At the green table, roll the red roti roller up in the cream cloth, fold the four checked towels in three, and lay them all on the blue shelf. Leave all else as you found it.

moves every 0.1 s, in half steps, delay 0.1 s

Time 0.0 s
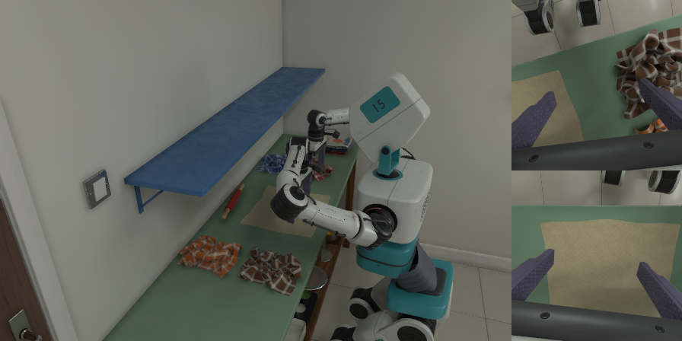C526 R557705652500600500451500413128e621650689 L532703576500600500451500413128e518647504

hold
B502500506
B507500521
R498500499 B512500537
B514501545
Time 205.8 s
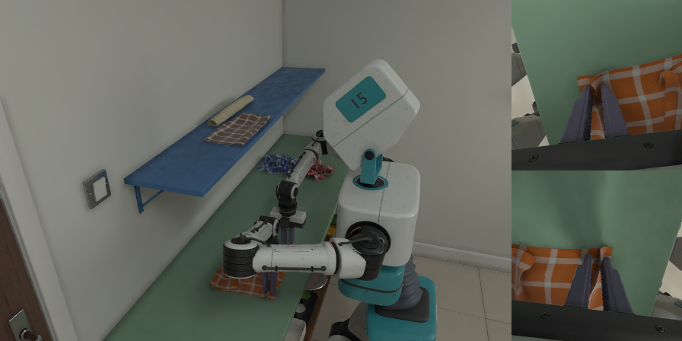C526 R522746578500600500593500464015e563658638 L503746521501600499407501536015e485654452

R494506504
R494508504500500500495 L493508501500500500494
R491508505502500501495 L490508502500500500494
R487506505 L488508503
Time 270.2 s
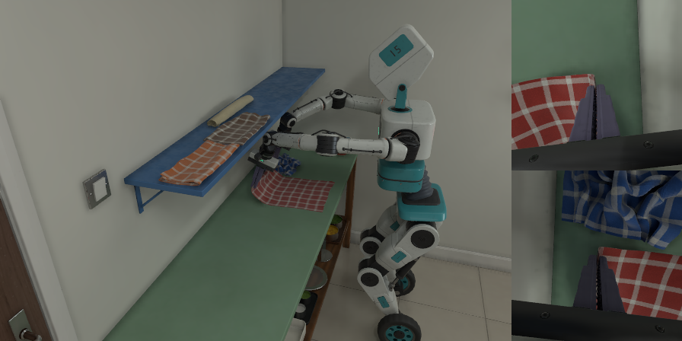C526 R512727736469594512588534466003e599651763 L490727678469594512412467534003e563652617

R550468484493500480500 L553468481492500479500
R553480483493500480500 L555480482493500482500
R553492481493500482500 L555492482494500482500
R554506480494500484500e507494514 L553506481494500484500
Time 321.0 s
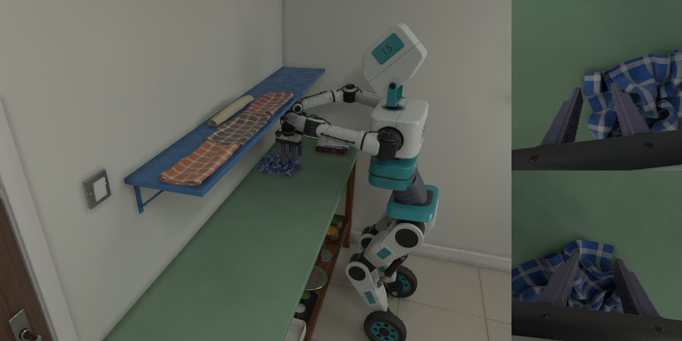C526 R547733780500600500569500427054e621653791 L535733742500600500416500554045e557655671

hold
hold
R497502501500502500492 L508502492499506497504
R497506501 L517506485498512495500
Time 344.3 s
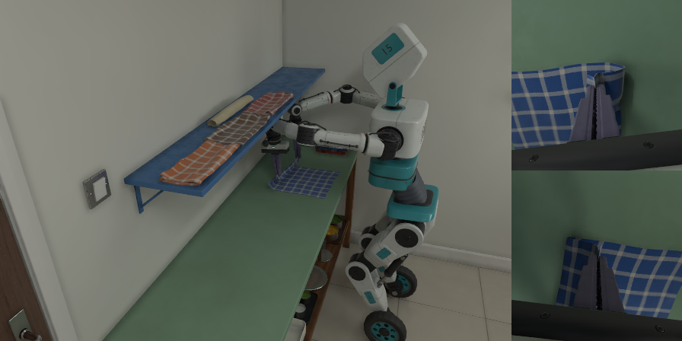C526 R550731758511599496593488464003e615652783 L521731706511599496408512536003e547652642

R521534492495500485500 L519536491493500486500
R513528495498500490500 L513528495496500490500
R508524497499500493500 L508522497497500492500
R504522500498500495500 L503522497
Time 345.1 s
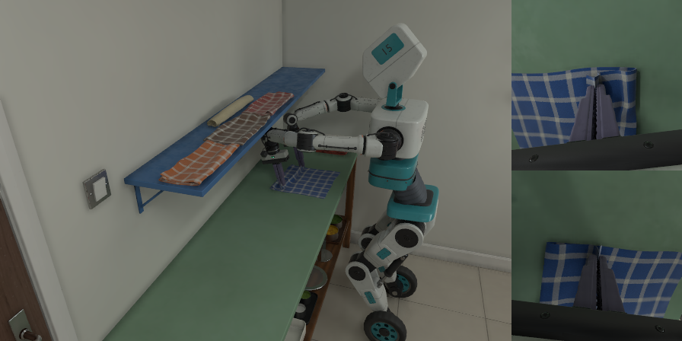C526 R554742756523597491590475465003e610661778 L525742704523597491410525535003e548661648

R494512504506500511500 L494514500503500512500
R495514502505500513500 L494516500505500515500
R497514503506500516500 L496518500506500516500
R498510504506500516500 L497510501506500516500
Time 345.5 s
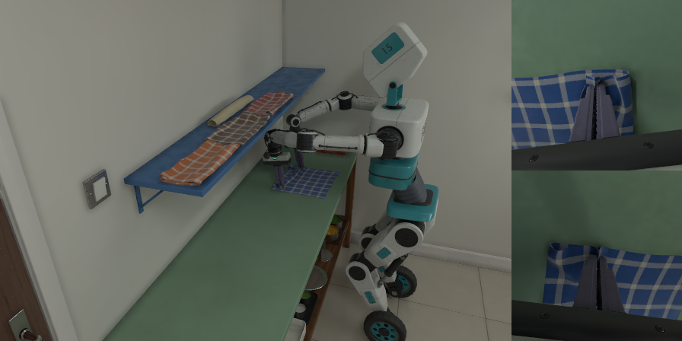C526 R553745757514599495592485464003e612660781 L524745705514599494408515536003e547660644

R501508503505500513500 L498510499505500513500
R501508503503500508500 L498510499503500508500
hold
hold
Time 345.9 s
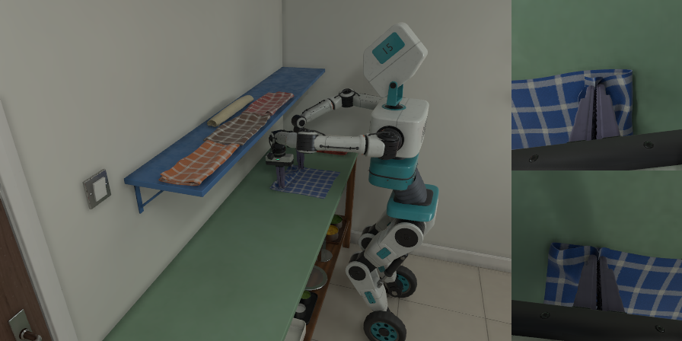C526 R553746757505600498593494464003e616658786 L524746705506600498407507536003e546658639

hold
R499502502500500500500 L499502502
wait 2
R500502500
R500500500500500500500 L500500500
hold
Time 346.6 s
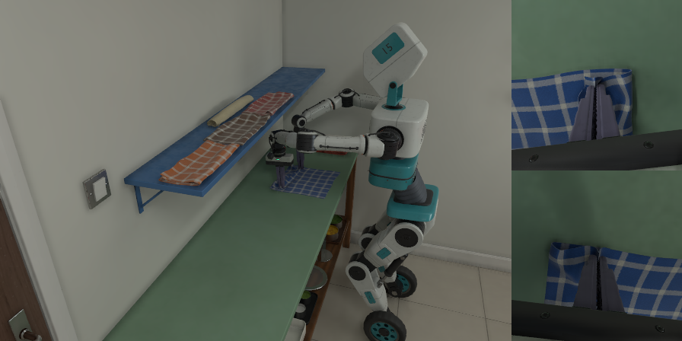C526 R553746757505600498593494464003e616658786 L524745705506600498407507536003e546658639

hold
hold
R500500500 L500500500
hold
hold
hold
hold
R500500500500500500509 L500502500500500500509
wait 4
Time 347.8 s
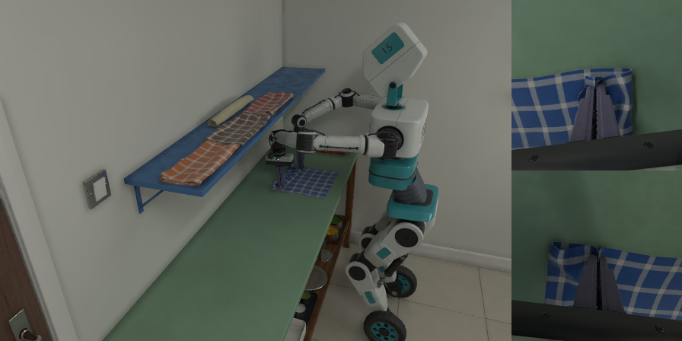C526 R553745756505600497593494464011e616658786 L524745705506600498407507536003e546658639

L500500500
R502502501502500501505 L501502498499500502507
R506506500503500503500 L504506495500500504500
R509508499503500503505 L507508494502500505506
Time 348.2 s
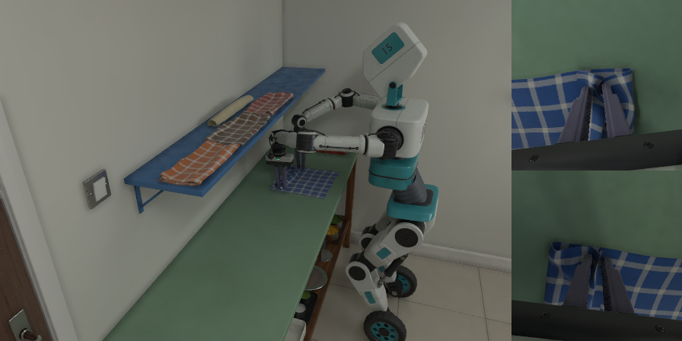C526 R553746756505600498593495464017e616658786 L524745705506600497407506536019e546658639

R512508498501500503500 L509508495502500505500
R507508499501500503504 L506508496503500503507
R509508499501500503500 L509508495501500503500
R507508499502500501505 L506508496501500503506
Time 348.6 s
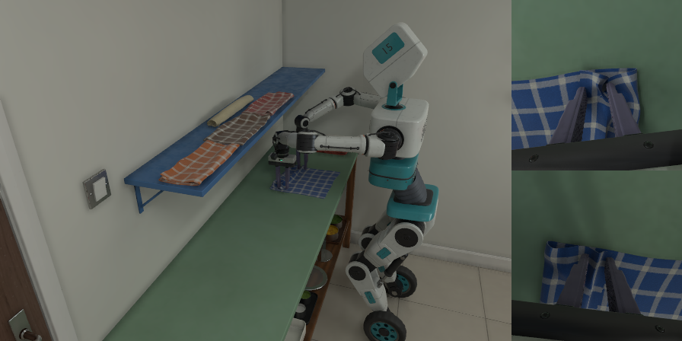C526 R554746756501600500593499464026e618657788 L525746704501600500407502536032e546657636

R509508499500500500500 L509508495
R507508499500500500505 L507508494500500500506
R510508498 L511508494
R510508498501500498505 L509508495498500499507
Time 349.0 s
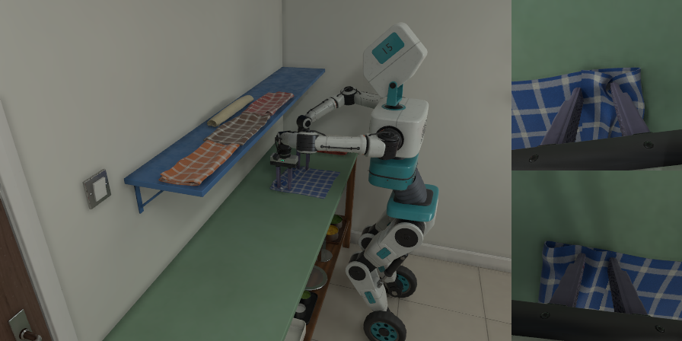C526 R555746756499600500593501464036e619656790 L527746704499600501407499536044e546656634

R510508496 L509508495
R508508497499500497505 L508508497499500497506
R510508498 L510506496
R510508498 L509508495
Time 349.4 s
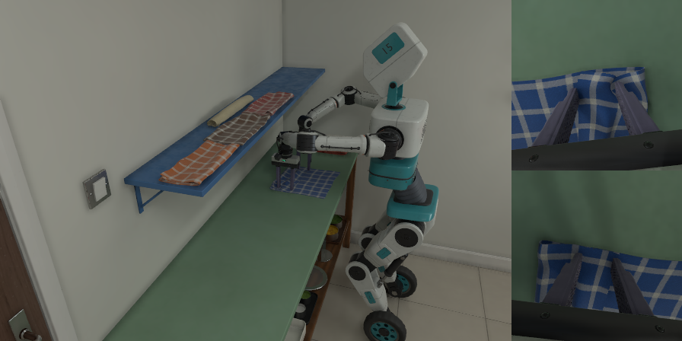C526 R556746756499600501593501464045e619656790 L528746703499600500407499536057e546656633

R510508498 L510508496
R508508497 L510506496
hold
hold
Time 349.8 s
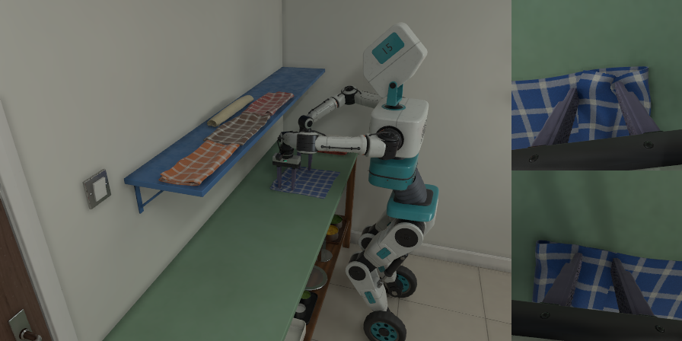C526 R557746755499600501593501464045e620656790 L529746703499600500407499536057e546656632

L503508497
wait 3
R507508499 L506508496
R508508497 L511508494
R510508496 L516506494
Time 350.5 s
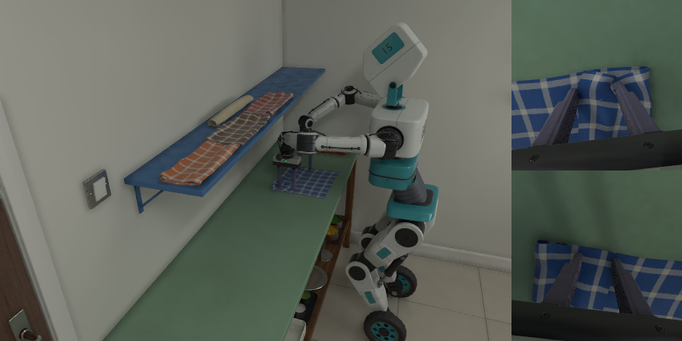C526 R558746755499600500593501464045e620656791 L530746702499600500407499536057e546656632

R513508495 L518506493
R513508495 L518508493
R512508497 L517508492
L513506495
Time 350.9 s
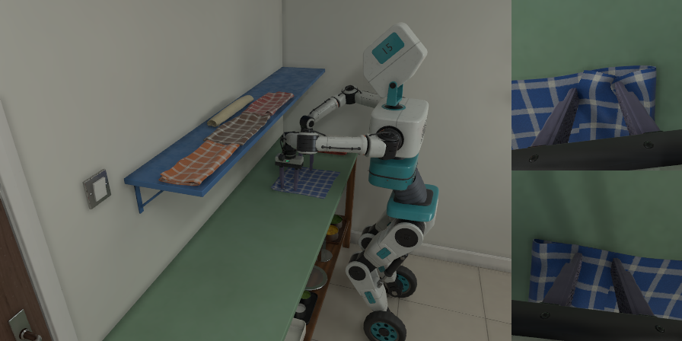C526 R559746754499600501593501464045e621655791 L533746701499600500407499536057e546656631

R507506499 L509506495
R505498498 L506498496
R505490498 L505488498
R505478498 L505478498e502480494
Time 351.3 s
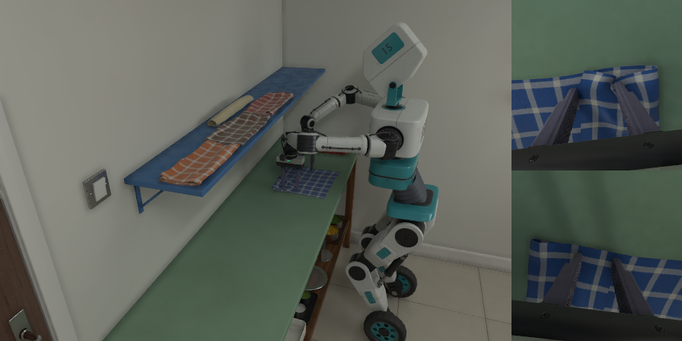C526 R560746754500600500593500464045e621655792 L534745700499600500407500536057e546655630

R508470497500500500513 L510470498e502478494
R513474495 L516474494
R519482491500500500500 L522482490500500500500
R524484489e510480507 L530486486
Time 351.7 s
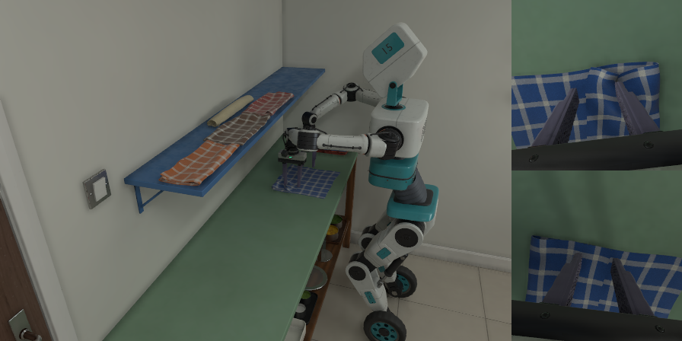C526 R563740753500600500593500464045e623652793 L537740699500600500407500536057e546652628

R530486486 L537486485
R537492483 L543492481
R544498479 L544498479
R546500478 L545500480
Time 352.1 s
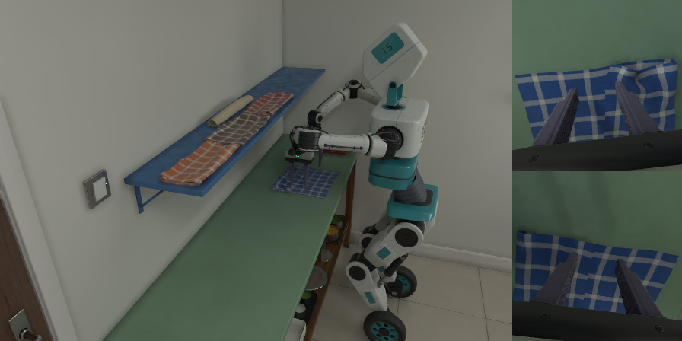C526 R570738750500600501593501464058e625649795 L545738695499600500407499536057e547650624

R548500479 L548500479e504492486
R548502479 L546502478e504490486
R548506479 L545504480
R547510481 L543510481
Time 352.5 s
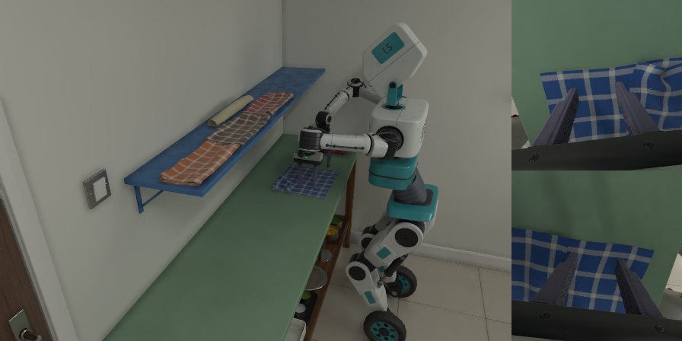C526 R580738745499600501593501464058e628647797 L555738691499600500407499536057e548648620

R546514483e506496502 L540514482
R539516484 L535516484
R530516485 L529518488
R521518492 L521520492
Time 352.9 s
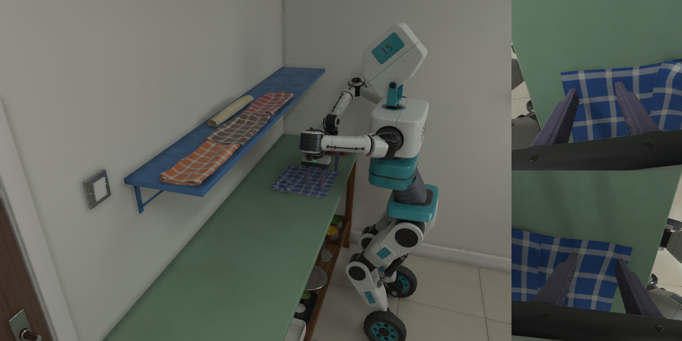C526 R589741741499600501593501464058e630647798 L563741687499600500407499536057e548649618

R513518495 L514518493
R506512496 L508510497
hold
hold
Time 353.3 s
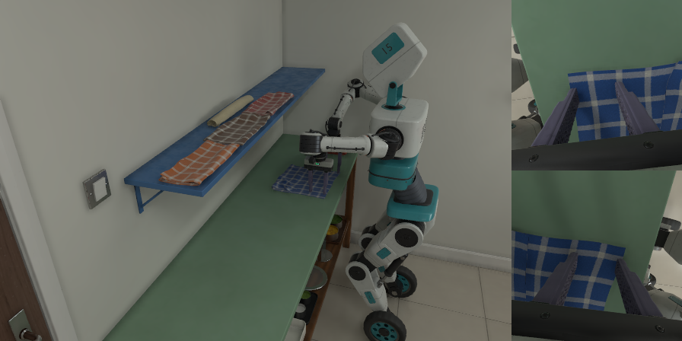C526 R592744740500600500593500464058e630649798 L566744686500600500407500536057e547651618

hold
R500500500 L500502500
R500504500 L500504500
R500508500 L500508500
R500508500 L500508500
R500506500 L500508500
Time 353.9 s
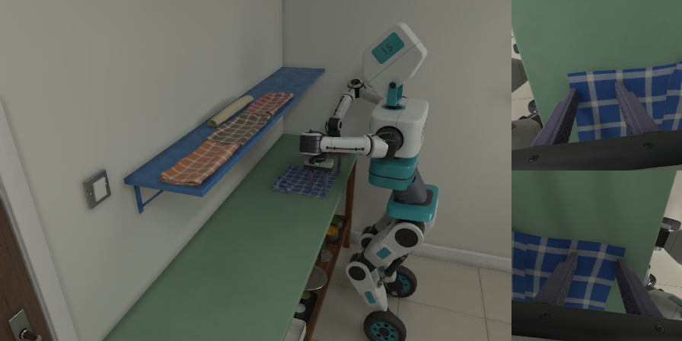C526 R592745740500600500593500464058e629649798 L566745686500600500407500536057e547651618

R500508500 L500508500
R500508500 L500508500
R500508500 L500508500
R500508500 L500508500
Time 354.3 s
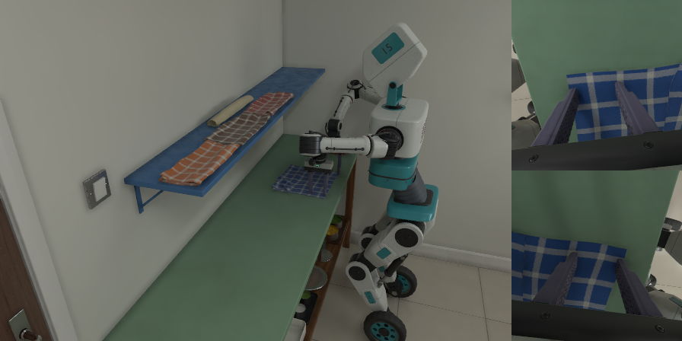C526 R592746740500600500593500464058e629650798 L566746686500600500407500536057e547652618

hold
R499508502500500500494 L498508499500500500496
L497508501
R497508503500500500490 L495508502500500500490
R495506502 L493506501500500500490
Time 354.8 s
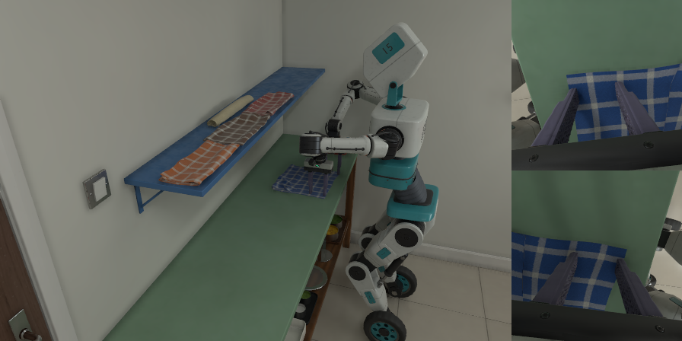C526 R592746740500600500593500464058e629650798 L566746686500600500407500536057e547652618

R495506502500500500490 L492506503502500501490
R495508502 L493506501500500500495
R495506502501500503497 L493508501499500502490
R494506504 L492508503499500502490
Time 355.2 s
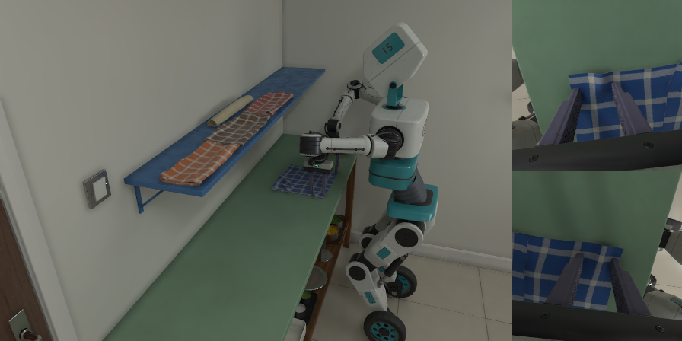C526 R591746740500600500593500464041e629650798 L565746686500600500407500536047e547653618

R494506504500500500494 L493508501500500500495
R491506505 L490508502
R491508505500500500495 L491508501502500501494
R491506505 L490508502
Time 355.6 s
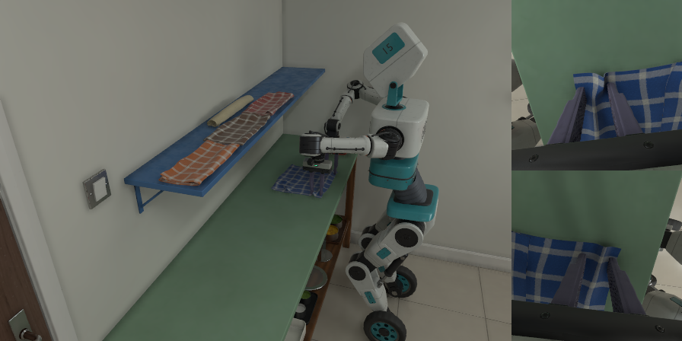C526 R590746740500600500593500464033e629650798 L565746687500600500407500537034e547653619

R492506503501500503495 L493508501499500502495
R491508505 L490510502
R492508503500500500494 L493510501500498500494
R491506505 L490508502
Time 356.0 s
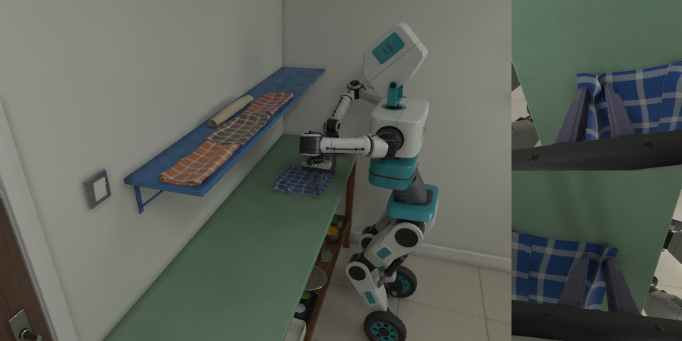C526 R590746741500600500594501465024e629651798 L564746687500600500407500537025e547653619

R492506503502502501495 L490510502500500500495
R490506504 L490510502
R492506503499500502496 L491510501501500503495
R491506505 L490510502
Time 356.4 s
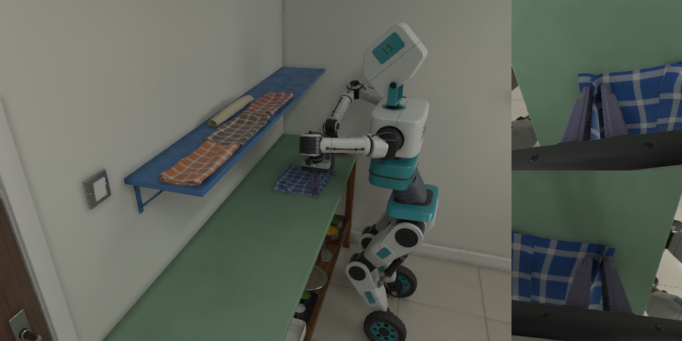C526 R589746741500600501593500464014e628651797 L563746687500600500407500536015e547653619

R491506505500500500495 L490510502500500500495
R487508505502500501495 L486510503500500500495
L488510503
R490506504
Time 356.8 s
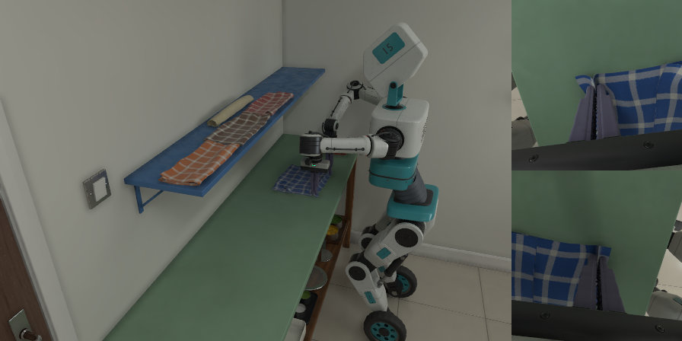C526 R588746741500600501593500464003e628651798 L562746688500600500407500537004e547653619

hold
hold
hold
R492492503499500502500 L488496502
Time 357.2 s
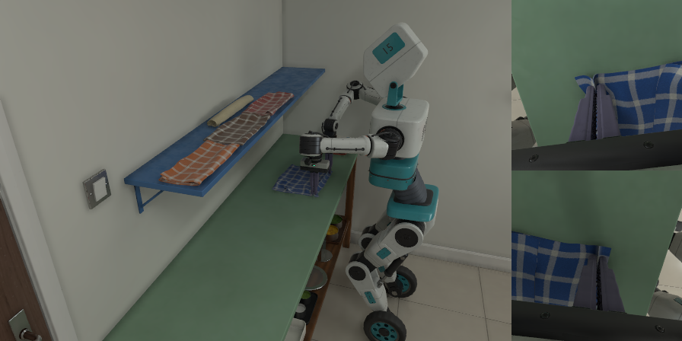C526 R587746741500600501593500464003e628651797 L562746688501600500407501537004e547653619

R490478504 L488480503503498503500
R490466502 L490466504
R490458504 L488458503
R482458507 L482460507
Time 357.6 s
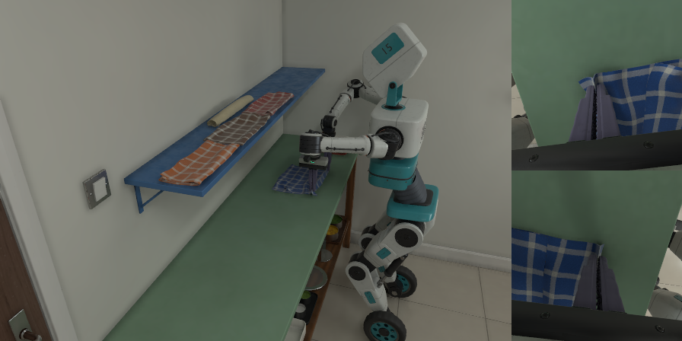C526 R585741742499600500593501464003e629649798 L560741689499600501407499536003e547651618

R476462510 L476462511
R470468514498500499500 L474466511498500499500
R463470515499500497500 L474470511
R461476516e489490489 L471476512499500497500
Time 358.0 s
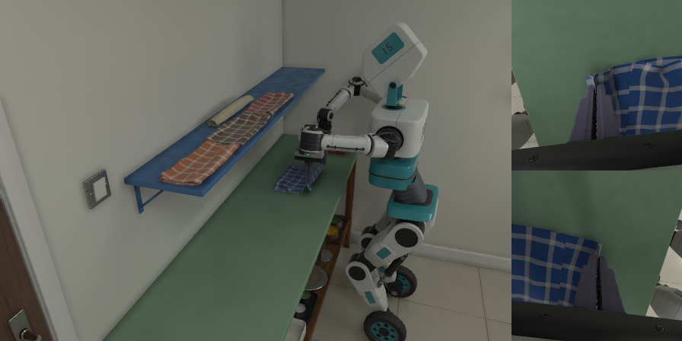C526 R580733745500600499593500464003e630646798 L554733691500600501407499536003e548648617

R459482515499500497500e487490486 L469482513498500495500
R458490517498500495500 L467490512498500495500
R455496518498500495500 L465496516498500495500
R456500516499500493500 L461500516496500494500e496500529
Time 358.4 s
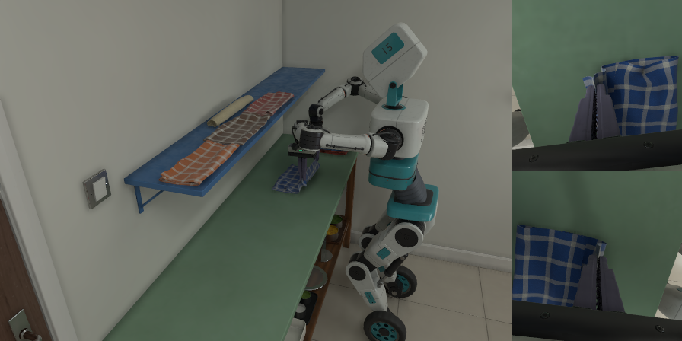C526 R571729748503600498593496464003e627645795 L548730694503600499407503536003e548647620

R458502517497500492500 L458502517497500492500
R458504517497500492500 L455504518497500492500
R458508517498500490500 L458506517498500490500
R459514515498500490500 L461514516498500490500
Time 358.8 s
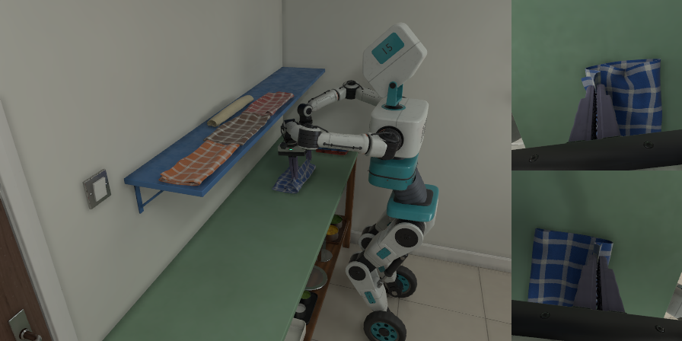C526 R561730752510599496593489464003e621648790 L538730698510599496407511536003e547649627

R461522514495500491500 L461522514495500491500
R466528514497500492500 L466528514495500491500
R470532514498500490500 L469532513497500492500
R476532510497500492500 L475532509499500493500
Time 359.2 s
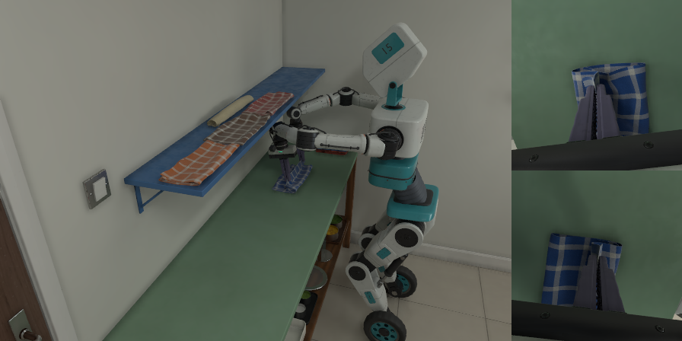C526 R554734756518598493592481465003e614655782 L531735701518598493408519535003e546654636

R480530507498500495500 L482530507498500495500
R486526507500500496500 L486524507498500495500
R491520505500500496500 L490520502
R495510502 L496512500
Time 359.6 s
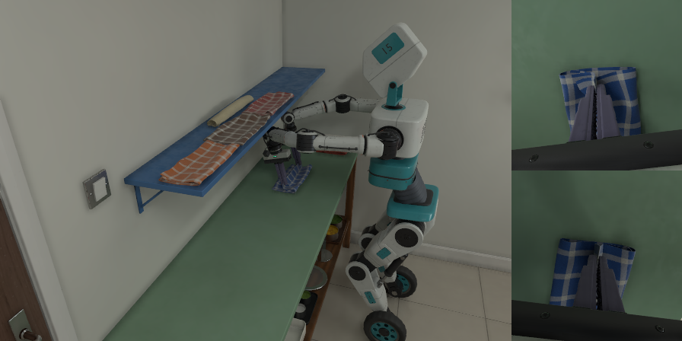C526 R550741757523597490590475465003e608662774 L527741702523597492409524535003e547660643

hold
hold
hold
L500500500498500499500
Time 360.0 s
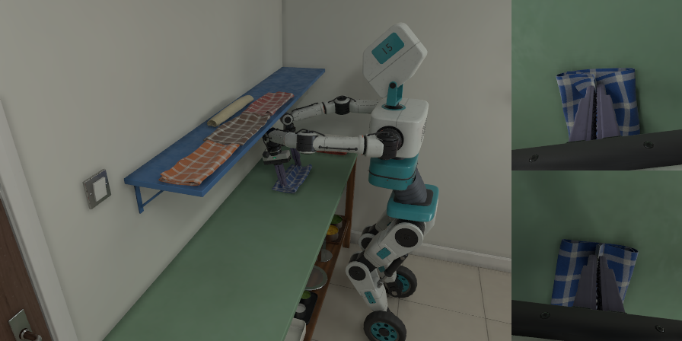C526 R550741757524597491590475465003e607663772 L527742702523597492409524535003e547661644

hold
R499500502502502505500 L499500502501500503500
R497500501504502510520 L497500501503500508520e498486490
R497500501503500508500 L496500500
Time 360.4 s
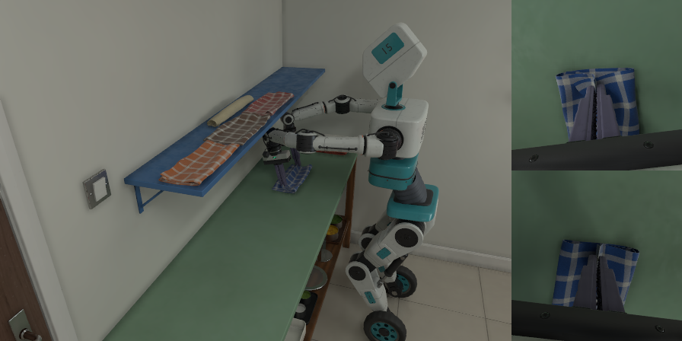C526 R549741757521597492591478464003e608663773 L526742703521597492409523535003e547661644

R495500502502500505540e501490503 L493500501502500505540
R487500505502500505540e495488496 L487500505502500505540
R483498504500500504519e495496491 L482498506502500505540
R482498506500500504500 L482496507501500503523
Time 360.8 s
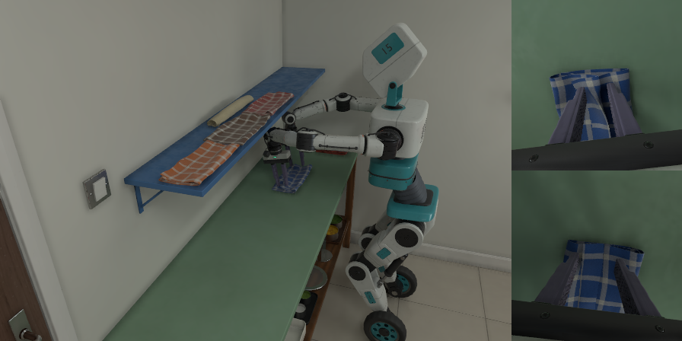C526 R547741758516598494592482464056e609660776 L524741703517598493408518535043e547659643

R482494506503500503500 L482494507501500503500
R484480506504500506500 L486482507501500507500
R492472503503500508500 L492472503502500510500
R505470498502500510500 L504468500503500508500
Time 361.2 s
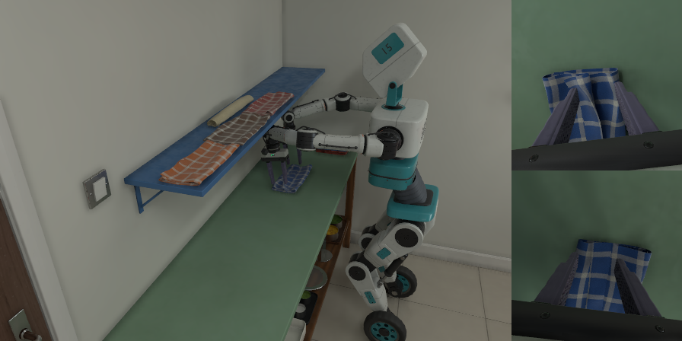C526 R544738759513599495592487464056e608659774 L521739705513599494408514535056e547658644

R514472493503500508481 L514472497503500508481
R520478489503500508500 L524480495503500508500
R529486482503500508500 L533486494505500509500
R538494477502500510500 L544494493505500509500
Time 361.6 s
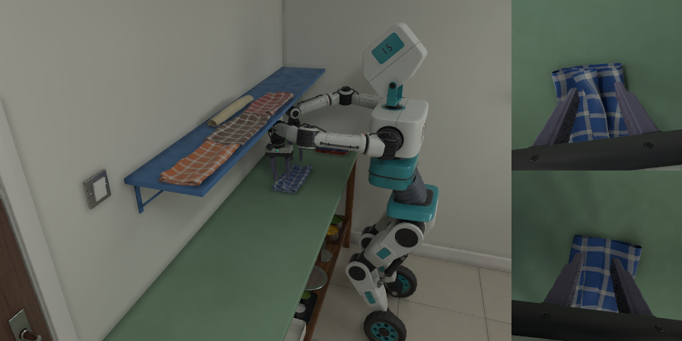C526 R547733757506600498593494464037e613654781 L525733704507600497407507536054e547653638

R543502475502500510500 L551500493503500508500e502480470
R546508474502500510500 L551506491502500510500
R545512476503500508500e525480524 L547510492502500510500
R541516480503500508500 L541514489503500508500
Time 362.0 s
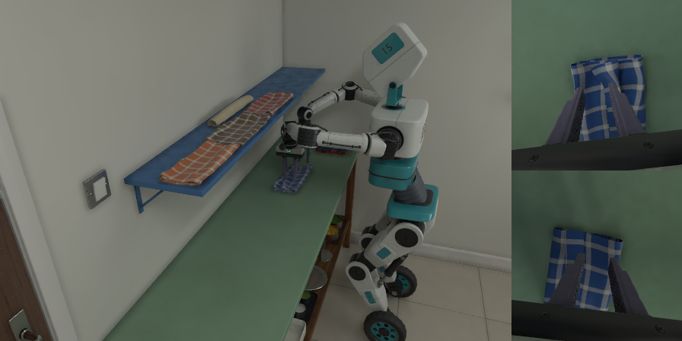C526 R557734752498600501593502463037e619649789 L535734702499600500407499536037e547649630

R531518487501500507500 L531518489504500506500
R521520492502500505500 L523520492502500505500
R515518495503500503500 L515518495500500504500
R508512497 L508510497
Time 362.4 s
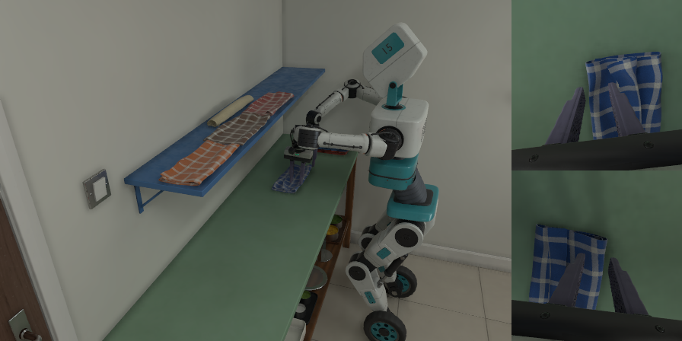C526 R563738749493600503593508464037e623647792 L541738700493600502407493536037e547649627

R503504499 L503504499
hold
hold
R500508500497498501500 L499508502502502501500
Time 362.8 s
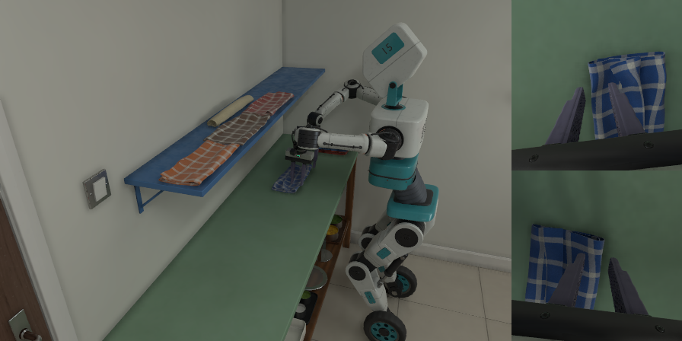C526 R563739749492600503593508464037e623648792 L542739700493600502407492536037e547649627

R498518499 L499518502
R498524499 L500524500502500501500
R498524499 L499524502
R498520499 L499522502
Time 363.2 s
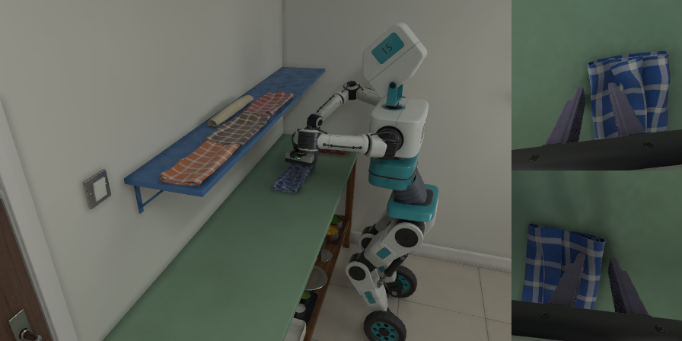C526 R563743749492600502593508464037e623650793 L542742700492600503407491536037e546651627

R497516501 L499518502
R499514502 L500514500
R500510500 L500510500
R500506500
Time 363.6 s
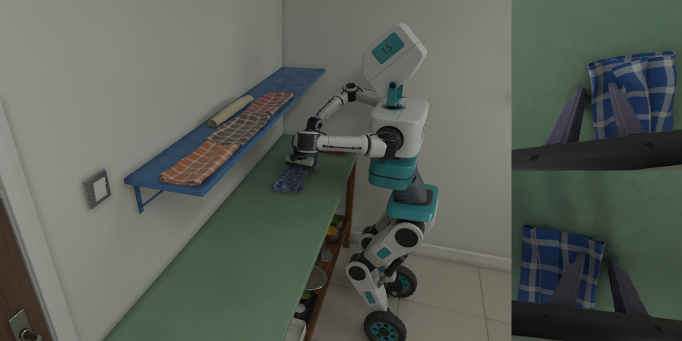C526 R563746749492600502593508464037e622652792 L542746700492600503407491536037e546653627

R498504499500500500495 L500502500500500500495
R497504501502500501500 L497502501
R495502502501500503490 L495502502501500503490
R492502503500500504500 L492502503503500503500
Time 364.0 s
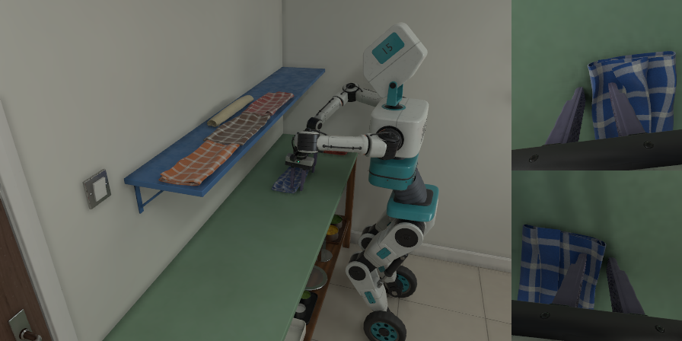C526 R562746749491600503593509464027e622652792 L542746700492600503407491536037e546653628

R495502502500500504495 L490502502502500505491
R492502503502500505500 L492502503502500505500
R495502502503500503495 L493502501502500505494
R492504503500500504500 L492502503502500505500e501490503
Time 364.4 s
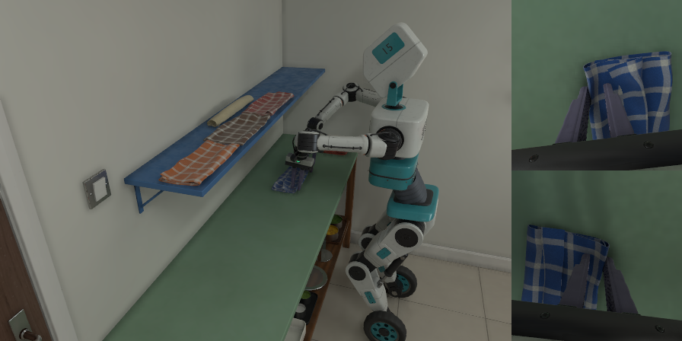C526 R561746749488599504593513465017e622652792 L541746701489599505407488536017e546653627

R495502502500500504494 L493502501502500505495e501492503
R492502503502500505500 L492502503
R492502503503500503494 L491502501501500503494
R492502503500500504494e499492497 L490502502502500505494
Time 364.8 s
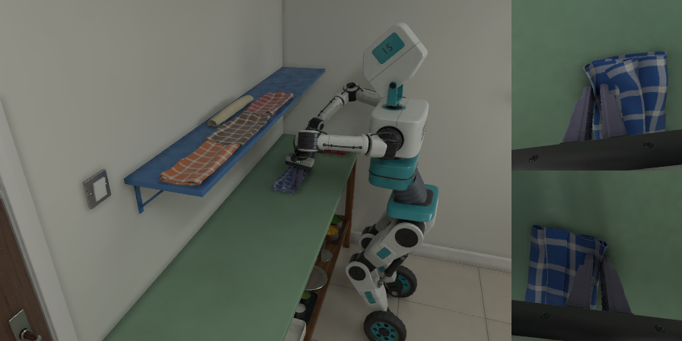C526 R560746749485599505592516465007e622652793 L540746701486599506408485536008e546652627

R491502505500500504500e499492497 L490504502
R493502506503500503500e500498500 L491504501500500504500
R494502504 L493504501
L496504500499500502490
